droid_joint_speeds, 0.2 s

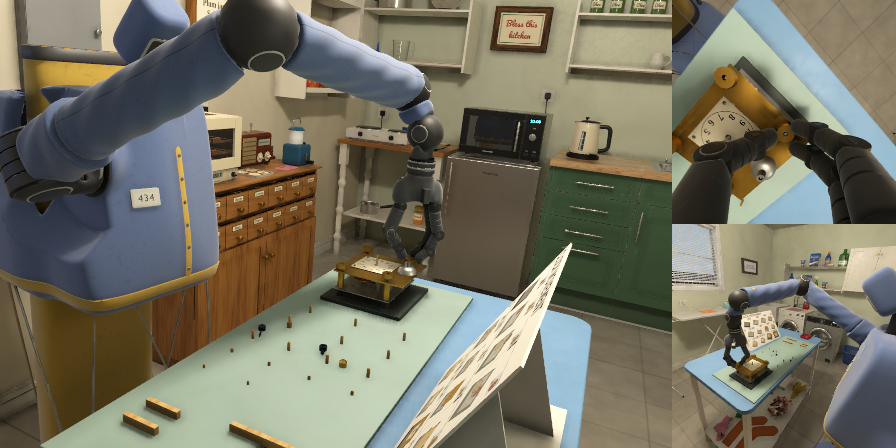R joints 120 -5 -102 90 -75 30 136, 652 271 107, 0 0 -100, 65 76 0, 14, tips 0 -19 176, 15 17 177, -15 17 177. Torso joints 454. Base. Camera 1141 -782 472, -53 81 -26, 82 57 8

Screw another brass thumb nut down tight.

[0.17, -0.04, -0.21, 0.02, 0.25, 0.18, -1.61, 0.80, 0.000, -0.010, 0.000, 0.000, 0.009, 0.001, 0.000, 0.008, 0.000, 0.002, 0.000, 0.000, 0.00]
